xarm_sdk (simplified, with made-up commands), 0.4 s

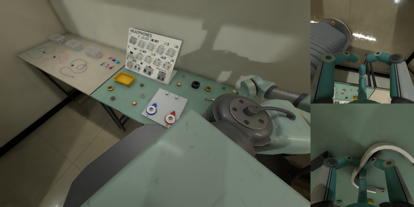R 33 -592 3, 0 1 -100, 92 40 0, 3, tips 0 -14 132, 5 5 131, -6 5 131. L 314 369 199, 0 0 -100, 42 91 0, 22, tips 0 19 133, 17 -10 132, -17 -9 133. Base. Head -41 55. Camera 75 -48 583, 43 -37 -82, -66 -75 0
right.set_servo_cartesian([32.9, -592.4, 2.7, 179.8, -0.3, 113.7])
right.set_gripper_position(19)
right.move_thumb(0.0, -13.6, 132.1)
right.move_index(5.2, 5.1, 131.0)
right.move_middle(-6.0, 5.2, 130.7)
left.set_servo_cartesian([314.2, 369.2, 199.3, -180.0, -0.1, 154.9])
left.set_gripper_position(133)
left.move_thumb(0.0, 19.1, 132.6)
left.move_index(16.7, -9.5, 132.4)
left.move_middle(-16.7, -9.3, 132.9)
base.move(0.0, 0.0, 0.0)
head.move(-41.2, 55.4)

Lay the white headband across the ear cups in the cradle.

right.set_servo_cartesian([33.5, -592.3, 31.2, 179.9, -0.3, 113.7])
right.set_gripper_position(5)
right.move_thumb(0.0, 1.1, 121.4)
right.move_index(-11.5, -6.7, 114.6)
right.move_middle(9.5, -5.5, 115.0)
left.set_gripper_position(134)
left.move_thumb(0.0, 18.1, 132.7)
left.move_index(16.8, -9.6, 132.4)
left.move_middle(-16.4, -9.1, 132.8)
base.move(0.0, 0.1, 0.0)
head.move(-41.0, 55.4)
